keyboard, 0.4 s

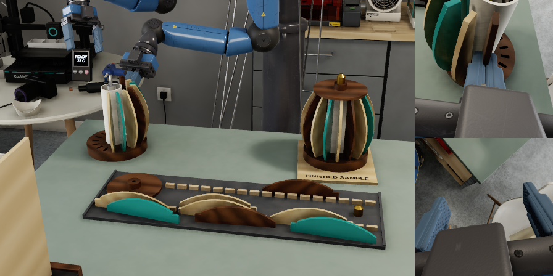R -379 521 1728, 14 85 -51, -66 -31 -69, 94. L -236 596 1540, -31 55 -78, -93 0 37, 5. Base. Camera 1593, -1 43 90, 100 2 0

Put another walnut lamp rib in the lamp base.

L> d3 f7 s1 e2 x5
